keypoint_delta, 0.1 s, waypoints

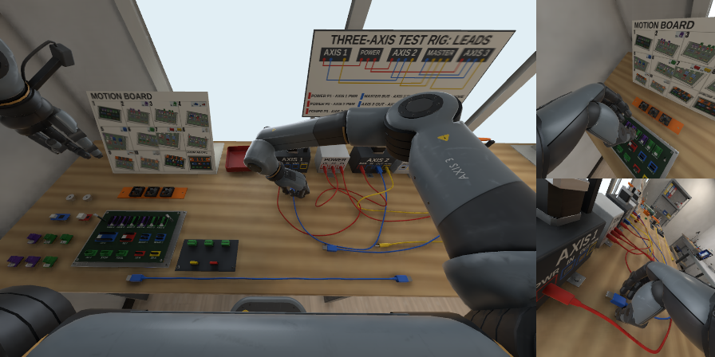R 91 541 369, 6 100 2, 99 -5 -9, 26, tips 17 26 123, 25 68 125, 6 68 125, -13 40 66. L -398 274 299, 25 97 -2, 88 -23 -42, 20, tips 16 -28 124, 25 -65 124, 6 -65 124, -13 -41 66. Base. Camera 558, 0 78 62, 100 0 0

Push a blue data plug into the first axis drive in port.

R500500503495501502505501502t500499500i500501500m500501500r500501500 L501500500502499498494501502t500500500i500499500m500499500r500500500 B500500500
